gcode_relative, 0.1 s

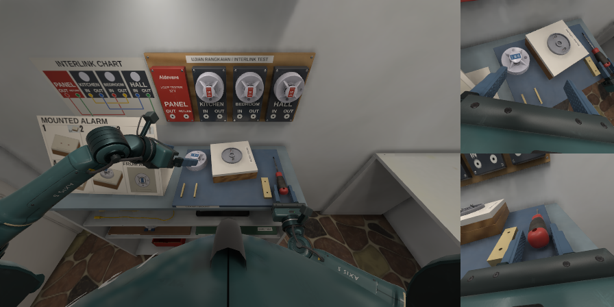R 433 -206 834, 100 -2 -5, -2 -100 0, 46. L 463 155 994, 56 -42 -71, -59 -81 2, 105. Base. Head -1 45. Camera 111 -1 1351, 71 -1 -71, -1 -100 0

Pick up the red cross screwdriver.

T1 G91 G1 X0.8 Y-0.7 Z-0.1
